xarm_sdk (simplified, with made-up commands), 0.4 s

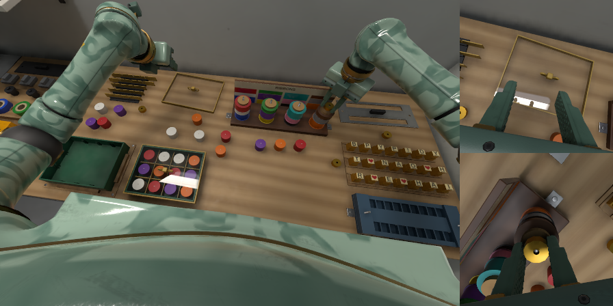R 550 -253 112, 0 1 -100, -61 -79 0, 26. L 574 273 182, 57 -1 -82, 0 -100 1, 47. Base. Camera 121 8 569, 43 6 -90, 14 -99 0
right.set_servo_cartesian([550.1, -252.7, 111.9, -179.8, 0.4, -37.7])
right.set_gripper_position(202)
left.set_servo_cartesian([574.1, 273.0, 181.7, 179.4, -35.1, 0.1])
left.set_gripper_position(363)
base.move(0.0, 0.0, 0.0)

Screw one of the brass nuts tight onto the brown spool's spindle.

right.set_servo_cartesian([550.7, -252.6, 111.8, -180.5, 0.2, -92.6])
right.set_gripper_position(127)
left.set_servo_cartesian([574.5, 273.1, 181.3, 179.4, -35.1, 0.1])
